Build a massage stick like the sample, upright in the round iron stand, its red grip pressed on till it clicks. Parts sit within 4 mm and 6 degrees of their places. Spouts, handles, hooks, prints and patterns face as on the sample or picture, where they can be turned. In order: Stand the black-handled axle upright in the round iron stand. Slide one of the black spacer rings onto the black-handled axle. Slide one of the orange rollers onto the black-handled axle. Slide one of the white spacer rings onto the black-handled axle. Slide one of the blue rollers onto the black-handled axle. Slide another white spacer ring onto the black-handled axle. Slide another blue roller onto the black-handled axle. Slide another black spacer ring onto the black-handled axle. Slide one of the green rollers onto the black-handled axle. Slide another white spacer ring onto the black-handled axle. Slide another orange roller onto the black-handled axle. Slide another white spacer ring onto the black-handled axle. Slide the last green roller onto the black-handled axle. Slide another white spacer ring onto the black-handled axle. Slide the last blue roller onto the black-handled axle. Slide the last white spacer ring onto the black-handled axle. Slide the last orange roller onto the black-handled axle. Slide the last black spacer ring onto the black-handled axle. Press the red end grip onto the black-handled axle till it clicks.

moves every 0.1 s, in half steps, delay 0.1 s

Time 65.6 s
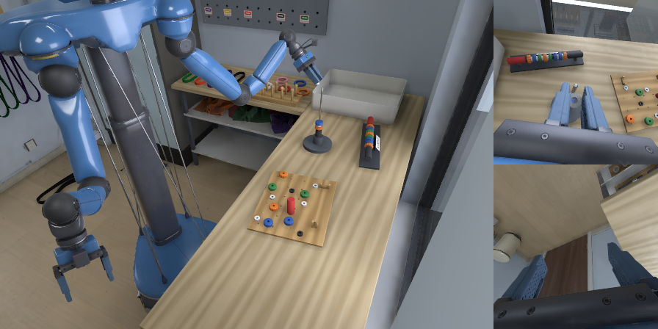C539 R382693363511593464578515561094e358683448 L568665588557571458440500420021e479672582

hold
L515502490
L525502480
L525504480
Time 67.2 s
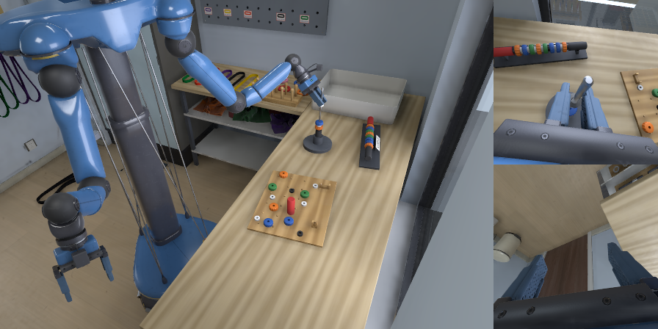C539 R382693363511593464578515561094e358683448 L574694584556571457440500420021e474678576

L498584501
L500562500
L500540500500498500513
L499518498
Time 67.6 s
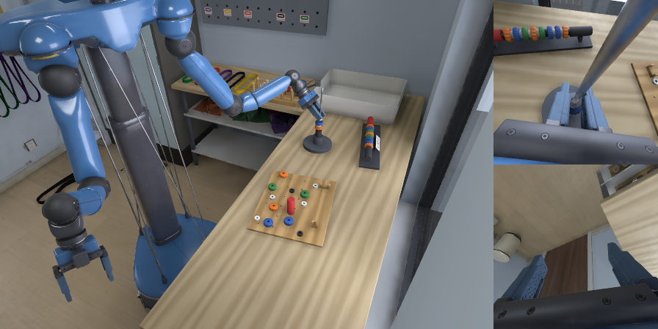C539 R383693363511593464578515561094e358683448 L574712584557571458440500420021e470681574

L497504500
hold
hold
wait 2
L481488514
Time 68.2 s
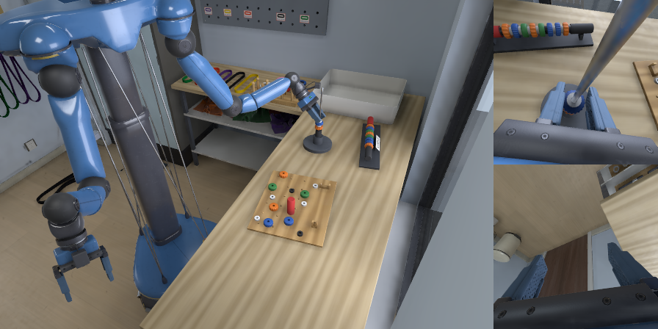C539 R382693363511593464578515561094e358683448 L574712584557571458441500420034e469681574

L458476528
L435470535500502500500
L417468527500504500513
L414478487500506500500
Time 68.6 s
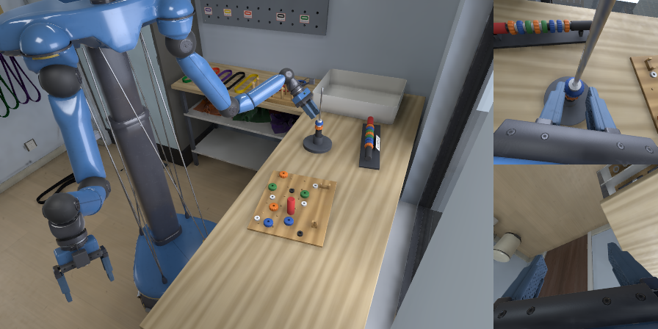C539 R383693363511593464578515561094e358683448 L563707590557571458440500420034e462684575

L422492441500508500500
L433502412498510501500
L443506401498510501500
L449510399500510500500
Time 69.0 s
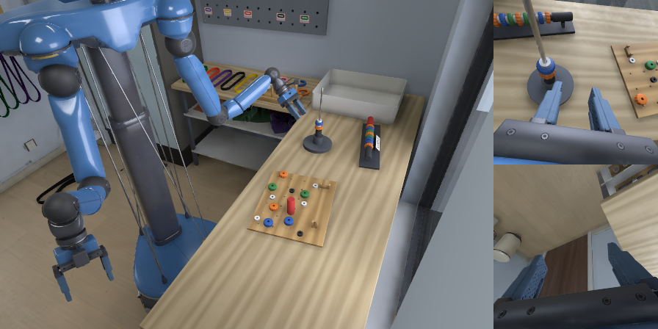C539 R382693363511593464578515561094e358683448 L548705580555571455436500423047e451689567

L453512398500510500500
L457514397498510501500
L460514397498510501500
L460516397499512498500
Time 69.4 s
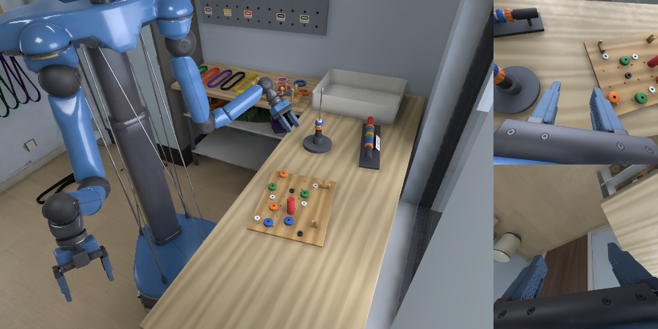C539 R382693363511593464578515561094e358683448 L538708557551571452431500428047e437692558

L463516397499512498500
L464518396498512501500
L464518396498512501500
L466520397500512500500
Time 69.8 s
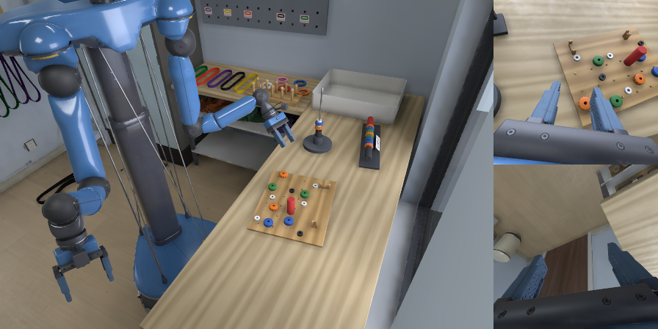C539 R382693363511593464578515561094e358683448 L528712531546571447424500435047e424692554

L467522399500512500500
L467522396497510500500
L469524394497510500500
L468526397500512500500
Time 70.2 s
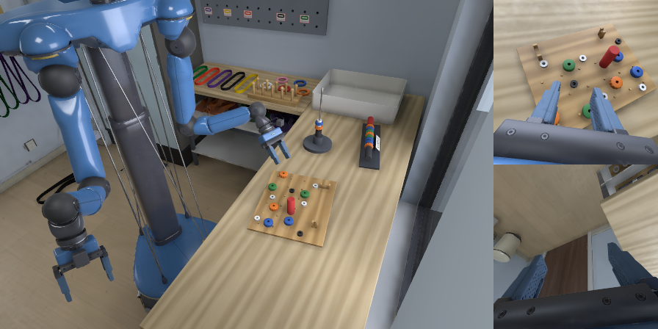C539 R382693363511593464578515561094e358683448 L521716511542571443420500440047e420692556

L470528399500510500500
L471530397500510500500
L470532396498510501500
L470534399498510501500
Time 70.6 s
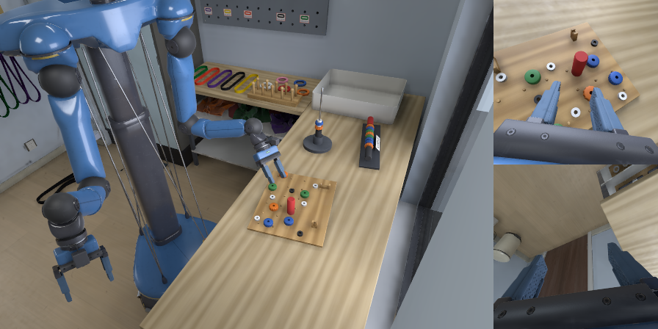C539 R382693363511593464578515561094e358683448 L514723488538571441415500447047e422692559

L471538400500508500500
L472542405499508498500
L473544412497506500500
L479540433498504501500
